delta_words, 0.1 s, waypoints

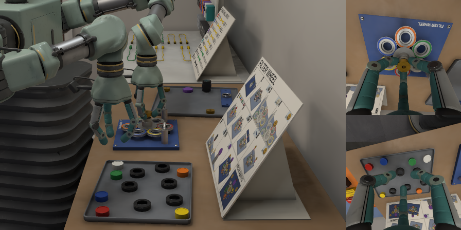R -138 441 1097, 0 100 0, 65 0 76, 37, tips 0 -27 146, 23 13 147, -23 13 147. L -74 499 1427, 0 100 0, -59 0 81, 23, tips 0 20 147, 17 -10 146, -17 -10 146. Base. Camera 573, 0 33 94, 100 -1 0

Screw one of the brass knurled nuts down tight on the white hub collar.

R away 1 ccw 1t500501500i500500500m500500500 L up 2 ccw 1 close 15t500485493i484514490m519510490 B500500500
